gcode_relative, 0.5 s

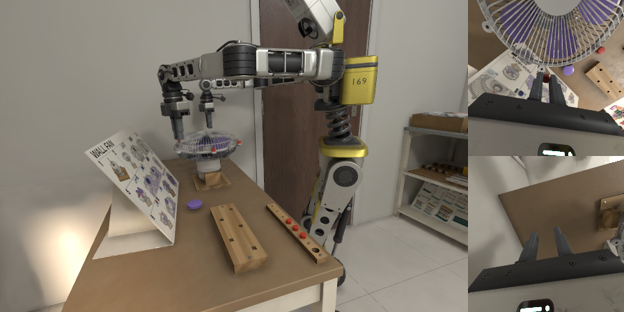R 599 -86 197, -1 0 -100, -56 83 0, 32. L 541 317 225, -1 -1 -100, -88 47 0, 14. Base. Camera 101 1026 371, 30 -91 -28, -95 -30 -6

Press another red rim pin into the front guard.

T2 G91 G1 X9.3 Y-3.5 Z-13.6 A0.0 B0.1 C2.1 S0.4
